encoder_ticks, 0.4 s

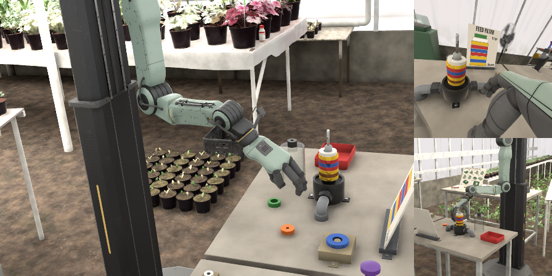R joints 23 -6 103 14 -58 12, 550 -109 78, 19 31 -93, 86 -51 0, 90, tips 20 1 149, 31 110 150, 8 110 150, -13 49 79. Torso joints 812. Base. Camera 973 -1481 815, -41 83 -37, 91 40 -9
2310,1983,3223,2208,1390,2183,90,20,1,149,31,110,150,8,110,150,-13,49,79,812,0,0,2048

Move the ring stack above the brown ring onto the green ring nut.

2359,1998,3177,2396,1452,2185,90,20,1,149,31,110,150,8,110,150,-13,49,79,812,0,0,2048
